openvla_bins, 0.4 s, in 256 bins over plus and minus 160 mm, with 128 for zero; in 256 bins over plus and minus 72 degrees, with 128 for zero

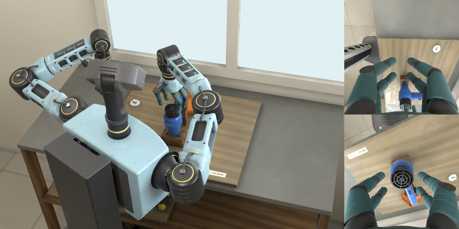R -1 -40 1910, 5 75 66, -78 -38 49, 66, tips 19 -42 131, 19 40 131, -19 40 131, -19 -40 131. L -246 -97 1934, 5 75 66, 30 -64 71, 22, tips 19 19 131, 19 -19 131, -19 -19 131, -19 19 131. Base. Camera 1444, -5 -75 -66

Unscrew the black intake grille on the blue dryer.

129 140 138 128 131 130 108 128 132 128 128 123 128 128 123 128 128 133 128 128 128 128 128 128 128 51 128 128 128 128 128 128 128 128 128 128 128 128 128 128 128
